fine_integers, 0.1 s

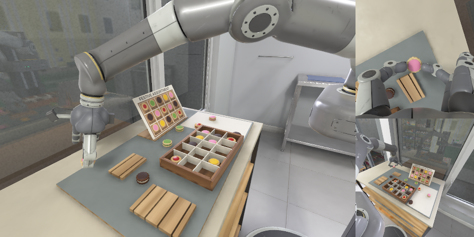R 637 559 86, 8 26 -96, 95 -30 0, 32, tips 0 -30 158, 30 114 166, 0 25 160, -30 113 166. Base. Camera 123 677 414, 64 -65 -41, -72 -69 -1
63697,55921,8611,-23886,-17530,-3330,3158,0,-2956,15800,3034,11352,16632,0,2532,16015,-3034,11347,16573,0,0,0

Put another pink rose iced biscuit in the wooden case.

60286,53272,9885,-22426,-19278,-3033,1672,0,-2771,15712,3034,11940,16180,0,2311,15914,-3034,11668,16362,15,1,-4
